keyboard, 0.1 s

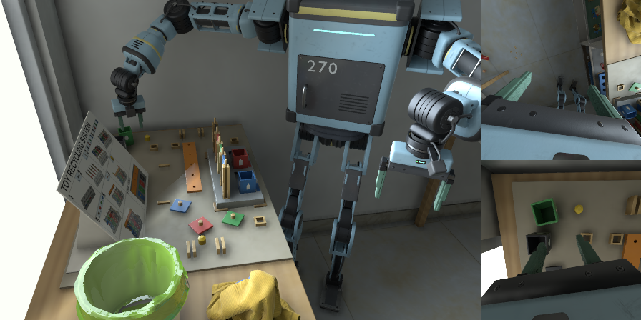R -412 654 1271, -9 97 24, 92 -1 39, 58. L 367 503 641, 0 100 0, -94 0 35, 110. Base. Camera 771, 0 54 84, 100 -1 0

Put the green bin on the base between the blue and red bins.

R> a12 f4 w14
